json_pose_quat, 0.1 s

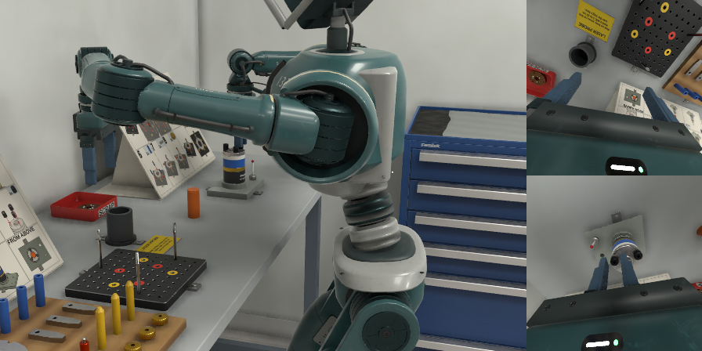R 273 -472 134, 0 -1 -100, 23 97 -1, 22. L 483 21 188, 0 0 -100, 0 100 0, 110. Base. Camera 28 1324 570, 10 -95 -28, -99 -10 1
{"right": {"position": [0.273, -0.472, 0.134], "rotation": [0.000, -0.116, -0.993, 0.004], "gripper": 0.022}, "left": {"position": [0.483, 0.021, 0.188], "rotation": [0.000, -0.001, 1.000, 0.000], "gripper": 0.110}, "base": [0.000, 0.000, 0.000]}

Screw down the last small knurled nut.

{"right": {"gripper": 0.000}}
